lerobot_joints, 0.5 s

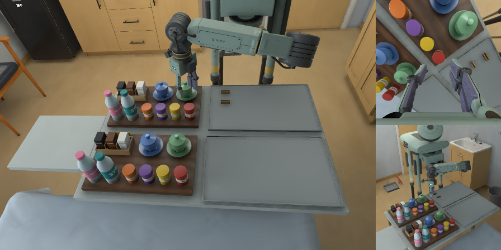R joints -34 111 65 124 59 97 27, 509 -200 179, 0 0 -100, -83 56 0, 53. Torso joints 602. Base. Camera 1206 -3 804, -63 -19 -76, -18 98 -10
{"j1.pos": -33.7, "j2.pos": 110.7, "j3.pos": 65.4, "j4.pos": 123.8, "j5.pos": 59.1, "j6.pos": 97.1, "j7.pos": 27.5, "grip.pos": 45, "t1.pos": 602.1, "forward.pos": 0.0, "left.pos": 0.0, "turn_left.pos": 0.0}

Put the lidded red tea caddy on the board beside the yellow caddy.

{"j1.pos": -32.8, "j2.pos": 113.7, "j3.pos": 61.2, "j4.pos": 118.6, "j5.pos": 54.8, "j6.pos": 101.4, "j7.pos": 28.6, "grip.pos": 83, "t1.pos": 602.1, "forward.pos": -0.2, "left.pos": 0.0, "turn_left.pos": 0.0}
